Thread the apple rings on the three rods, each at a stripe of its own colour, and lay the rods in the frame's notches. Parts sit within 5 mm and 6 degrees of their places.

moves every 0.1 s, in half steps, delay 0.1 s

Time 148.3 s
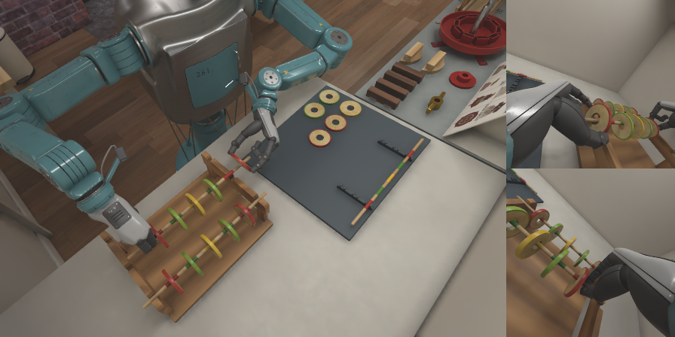C556 R434654309500600500571500429000t515537625i516555626m506544567e360621368 L484653357433531433430500571041t515492624i515416626m506455566e551651455

R467494467 L449492450513500487500e449456442
R465502467 L449498450512500489500e446464447
R476516477 L463514464508500492500e456484463
R487530489 L478530478505500495500e471506480
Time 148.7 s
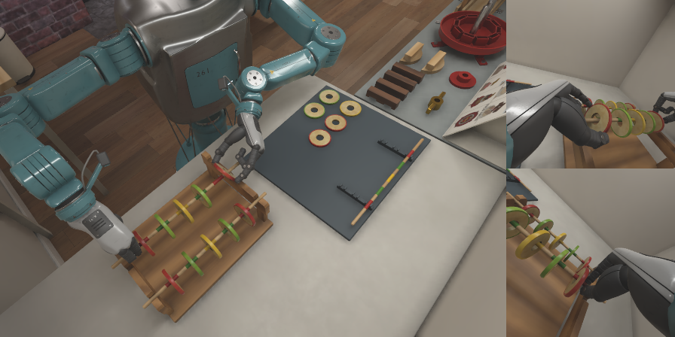C556 R428652303500600500571500429000t515537625i516555626m506544567e360621368 L474651348436543437430500571041t515492624i515416626m506455566e541641443

R497538497 L489536488503500497500e482514492
R500536500 L492536494503500495500e486512495
R500530500 L493530497506500492500
R500524500500502500500 L495524497512500489500
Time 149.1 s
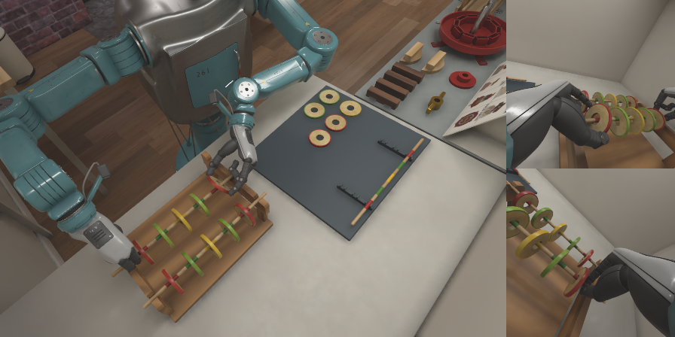C556 R426659301500600500571500429000t515537625i516555626m506544567e359623369 L471658345437547438430500571041t515492624i515416626m506455566e537642441

R500514500 L495516497518500481500
R500508500 L493510497520500479500
L496508499515500486500
R500502500
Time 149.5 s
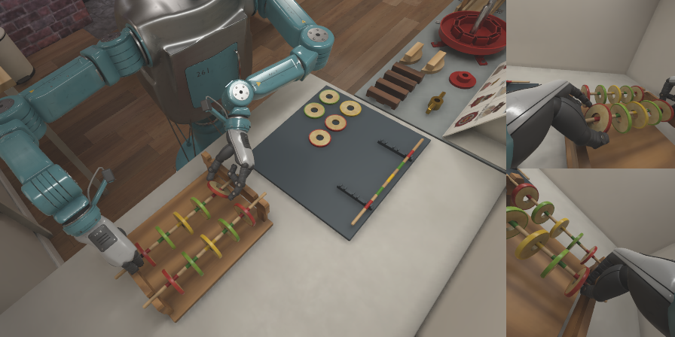C556 R426663301500600500570500429000t515538624i516554626m506544567e359624369 L470662344444561444430501571041t515492624i515416626m506455566e533638438

hold
hold
hold
Lt500495500
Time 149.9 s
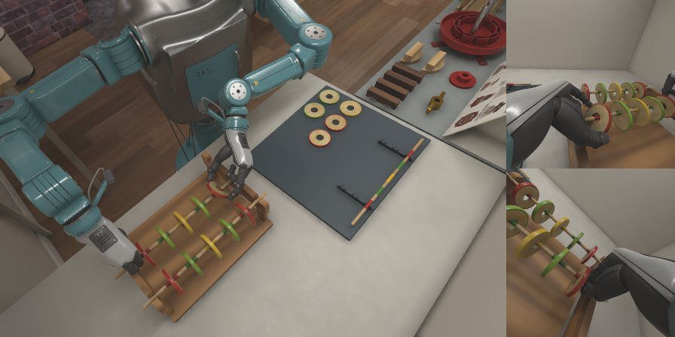C556 R426663301500600500570500429000t515539624i516554626m506544567e359624369 L470662344445564446430500571041t515492624i515416626m506455566e532636437

Lt500498500i500502500
Lt500501500i500499500
hold
Lt500502500i500498500
